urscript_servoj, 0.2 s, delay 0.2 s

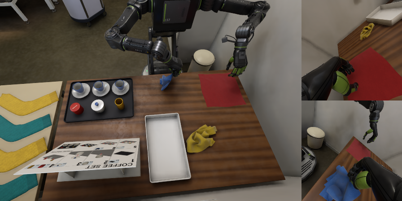R joints 81 35 -73 94 103 -73 -34, 465 -56 126, 0 -2 -100, -1 100 -2, 0, tips 14 49 120, 21 55 125, 4 53 124, -12 51 122, -28 53 109. L joints 86 70 -82 117 62 -68 52, 494 296 123, 3 -1 -100, -100 -1 -3, 33, tips 15 -22 124, 21 -71 125, 4 -71 125, -13 -72 122, -27 -74 109. Torso joints 318. Base. Camera 987 -245 802, -44 5 -90, 9 100 1
servoj([1.4206, 0.6162, -1.2677, 1.6450, 1.8052, -1.2680, -0.5966]) # right
rq_move(255) # right
set_thumb([0.014, 0.049, 0.120]) # right
set_index([0.021, 0.055, 0.125]) # right
set_middle([0.004, 0.053, 0.124]) # right
set_ring([-0.012, 0.051, 0.122]) # right
set_little([-0.028, 0.053, 0.109]) # right
servoj([1.5009, 1.2234, -1.4230, 2.0387, 1.0777, -1.1929, 0.9027]) # left
rq_move(166) # left
set_thumb([0.015, -0.022, 0.124]) # left
set_index([0.021, -0.071, 0.125]) # left
set_middle([0.004, -0.071, 0.125]) # left
set_ring([-0.013, -0.072, 0.122]) # left
set_little([-0.027, -0.074, 0.109]) # left
set_torso([0.318])
set_base([0.000, 0.000, 0.0000])

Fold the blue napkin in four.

servoj([1.4242, 0.6309, -1.2320, 1.6337, 1.8362, -1.2925, -0.6138]) # right
set_thumb([0.017, 0.056, 0.117]) # right
set_index([0.020, 0.046, 0.122]) # right
set_middle([0.004, 0.052, 0.123]) # right
servoj([1.4999, 1.2239, -1.4246, 2.0389, 1.0762, -1.1905, 0.9039]) # left
rq_move(165) # left
set_middle([0.004, -0.072, 0.125]) # left
